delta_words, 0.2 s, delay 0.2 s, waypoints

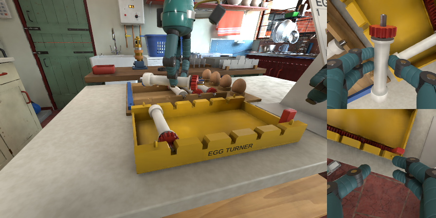R 214 48 173, -9 92 39, 81 -16 57, 32, tips 0 -25 145, 12 24 147, -12 24 146. L 28 67 309, 0 100 -1, -37 -1 -93, 16, tips 0 17 145, 12 -17 146, -12 -17 147. Base. Head 22 25. Camera 170, 0 42 91, 100 0 0

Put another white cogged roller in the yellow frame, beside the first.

R down 1 near 1 tipright 1 open 1t500500500i500500499m500500500 L right 10 down 10 near 50 cw 39 close 14t500485494i500512496m500514495 B500500499 E499500
